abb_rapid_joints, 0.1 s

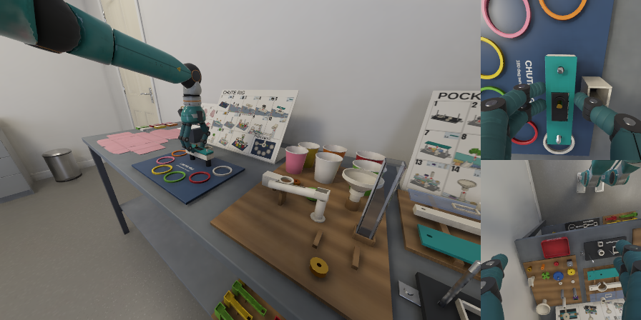R joints 99 103 -55 124 124 -106 -39, 285 -332 370, 0 0 -100, 0 100 0, 126, tips 0 -75 146, 12 74 147, -12 74 147. L joints 58 82 -62 64 -83 77 0, 452 589 72, -2 1 -100, 100 10 -1, 32, tips 0 24 146, 12 -25 147, -12 -25 147. Torso joints 481. Base. Head 46 24. Camera 172 66 270, 64 66 -41, 72 -70 0
T_ROB_R: MoveAbsJ [98.8,103.4,-54.5,124.3,124.4,-106.4,-38.9], vmax, fine, tool0;
T_ROB_R: g_MoveTo 126.1;
T_ROB_R: Set_thumb [0.0,-74.9,145.6];
T_ROB_R: Set_index [11.5,73.7,146.7];
T_ROB_R: Set_middle [-11.5,73.7,146.7];
T_ROB_L: MoveAbsJ [58.4,82.1,-62.4,63.9,-83.5,76.7,0.1], vmax, fine, tool0;
T_ROB_L: g_MoveTo 31.9;
T_ROB_L: Set_thumb [0.0,24.0,145.6];
T_ROB_L: Set_index [11.5,-25.4,147.0];
T_ROB_L: Set_middle [-11.5,-24.7,146.5];
Set_torso [480.9];
Set_base [0.0,0.0,0.0];
Set_head [45.8,24.0];

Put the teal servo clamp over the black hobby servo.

T_ROB_R: MoveAbsJ [98.8,103.5,-54.5,124.4,124.4,-106.4,-38.9], vmax, fine, tool0;
T_ROB_R: Set_index [11.5,73.6,146.8];
T_ROB_R: Set_middle [-11.5,73.6,146.8];
T_ROB_L: MoveAbsJ [59.5,83.5,-61.9,65.7,-83.3,78.3,1.2], vmax, fine, tool0;
T_ROB_L: g_MoveTo 38.3;
T_ROB_L: Set_thumb [0.0,28.0,145.6];
T_ROB_L: Set_index [11.5,-29.9,147.0];
T_ROB_L: Set_middle [-11.5,-28.7,146.5];
Set_base [-0.2,-0.1,0.0];
